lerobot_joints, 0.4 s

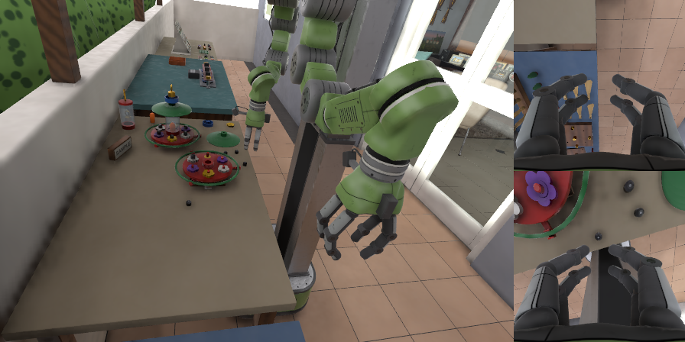R joints -66 -53 53 96 140 118 -48, 166 -8 99, 1 -1 -100, -28 -96 0, 27, tips 19 -21 146, 18 22 147, -18 22 147, -18 -22 146. L joints 83 1 63 53 70 -160 -15, 132 654 270, 0 0 -100, -100 3 0, 36, tips 18 26 146, 18 -26 146, -18 -26 146, -18 26 146. Torso joints 838. Base. Camera 390 944 611, -22 -81 -54, -97 18 13
{"right_j1.pos": -66.2, "right_j2.pos": -53.4, "right_j3.pos": 53.3, "right_j4.pos": 95.8, "right_j5.pos": 139.7, "right_j6.pos": 117.9, "right_j7.pos": -47.5, "right_grip.pos": 21, "right_thumb_x.pos": 18.7, "right_thumb_y.pos": -21.3, "right_thumb_z.pos": 146.3, "right_index_x.pos": 18.4, "right_index_y.pos": 21.5, "right_index_z.pos": 146.6, "right_middle_x.pos": -18.4, "right_middle_y.pos": 21.5, "right_middle_z.pos": 146.9, "right_ring_x.pos": -18.4, "right_ring_y.pos": -21.8, "right_ring_z.pos": 146.4, "left_j1.pos": 83.4, "left_j2.pos": 1.3, "left_j3.pos": 62.7, "left_j4.pos": 52.9, "left_j5.pos": 70.5, "left_j6.pos": -159.9, "left_j7.pos": -14.7, "left_grip.pos": 28, "left_thumb_x.pos": 18.4, "left_thumb_y.pos": 25.7, "left_thumb_z.pos": 146.4, "left_index_x.pos": 18.4, "left_index_y.pos": -25.9, "left_index_z.pos": 146.4, "left_middle_x.pos": -18.4, "left_middle_y.pos": -26.0, "left_middle_z.pos": 146.4, "left_ring_x.pos": -18.4, "left_ring_y.pos": 25.9, "left_ring_z.pos": 146.4, "t1.pos": 838.0, "forward.pos": 0.0, "left.pos": 0.0, "turn_left.pos": 0.0}

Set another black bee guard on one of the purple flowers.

{"right_j1.pos": -66.1, "right_j2.pos": -49.3, "right_j3.pos": 46.7, "right_j4.pos": 91.5, "right_j5.pos": 145.5, "right_j6.pos": 107.8, "right_j7.pos": -49.4, "right_grip.pos": 21, "right_thumb_x.pos": 18.7, "right_thumb_y.pos": -21.4, "right_thumb_z.pos": 146.3, "right_index_x.pos": 18.4, "right_index_y.pos": 21.2, "right_index_z.pos": 147.0, "right_middle_x.pos": -18.4, "right_middle_y.pos": 21.2, "right_middle_z.pos": 146.1, "right_ring_x.pos": -18.4, "right_ring_y.pos": -21.6, "right_ring_z.pos": 146.3, "left_j1.pos": 83.4, "left_j2.pos": 1.2, "left_j3.pos": 62.8, "left_j4.pos": 53.0, "left_j5.pos": 70.5, "left_j6.pos": -160.0, "left_j7.pos": -14.7, "left_grip.pos": 29, "left_thumb_x.pos": 18.4, "left_thumb_y.pos": 25.8, "left_thumb_z.pos": 146.4, "left_index_x.pos": 18.4, "left_index_y.pos": -25.8, "left_index_z.pos": 146.6, "left_middle_x.pos": -18.4, "left_middle_y.pos": -25.8, "left_middle_z.pos": 146.6, "left_ring_x.pos": -18.4, "left_ring_y.pos": 25.7, "left_ring_z.pos": 146.5, "t1.pos": 838.2, "forward.pos": 0.0, "left.pos": 0.0, "turn_left.pos": 0.0}
